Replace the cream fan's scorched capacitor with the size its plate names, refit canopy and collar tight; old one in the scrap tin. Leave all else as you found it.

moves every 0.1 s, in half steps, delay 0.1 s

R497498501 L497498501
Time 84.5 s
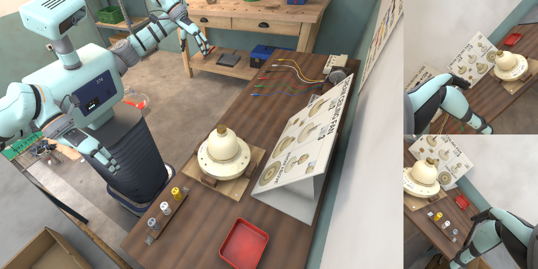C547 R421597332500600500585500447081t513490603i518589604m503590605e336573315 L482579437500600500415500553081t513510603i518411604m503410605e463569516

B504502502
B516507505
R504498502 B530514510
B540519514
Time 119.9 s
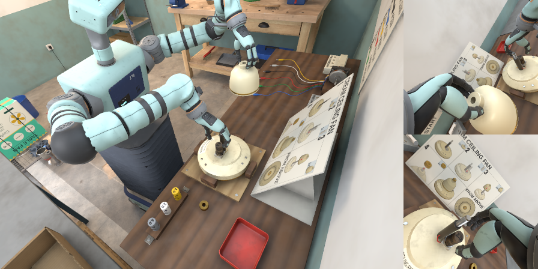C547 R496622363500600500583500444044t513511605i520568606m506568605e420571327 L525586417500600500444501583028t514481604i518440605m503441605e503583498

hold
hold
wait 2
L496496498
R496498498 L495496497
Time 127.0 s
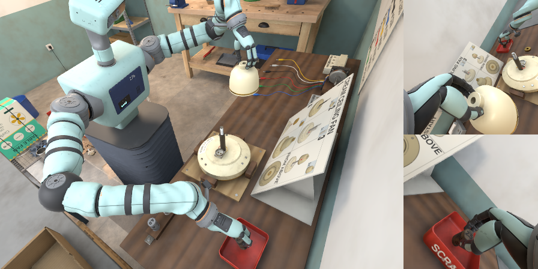C547 R505649296525596485582471451018t513523604i520553606m506554605e402596313 L525586417500600500444500583028t513482605i518441605m504441605e504583498

hold
R499498502
Rt502514496i498492497m499493497
Rt501505499i499497499m500498499
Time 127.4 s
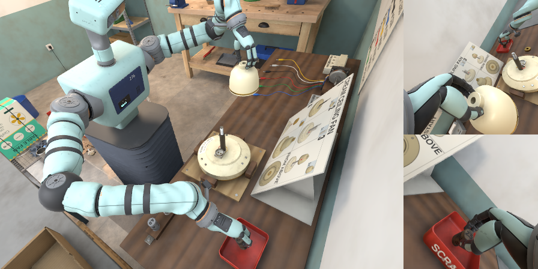C547 R505649296525596485582471451018t513523604i520553606m506554605e402596313 L525586417500600500444500583028t513482605i518441605m504441605e504583498

R497496501t500499500i500501500m500501500
Rt500499500i500501500
R496494503t500499500i500502500m500502500
R496490503t500498500i500502500m500503500
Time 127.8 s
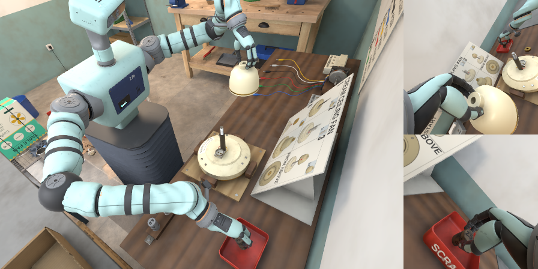C547 R505649296525596485582471451021t513521604i520555606m505555605e402596313 L525586417500600500444500583028t513482605i518441605m504441605e504583498

R495482504t500495500i500507500m500506500
R493466505t500490500i500512500m500511500
R489452508
R477440513
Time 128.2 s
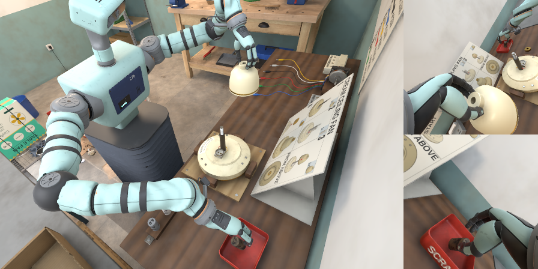C547 R504644297525596485582471451037t513514605i520564606m505564606e400594312 L525586417500600500444500583028t513482605i518441605m504441605e504583498

R463434519502500501500t500498500
R445450527503500506500
R429472535508502511500
R417488540510502515500
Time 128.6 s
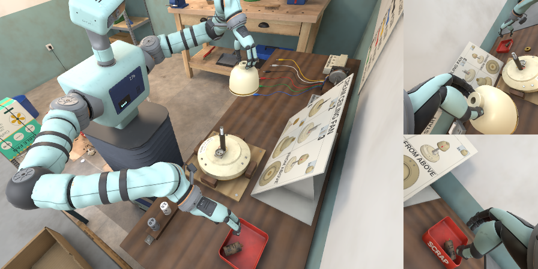C547 R494633301523596486583473450044t512511604i520567606m506567606e393586311 L525586417500600500444500583028t513482605i518441605m504441605e503583498

R412496541510502515500
R411500543509502514500
R408500544509502514500
R408500544509502516500
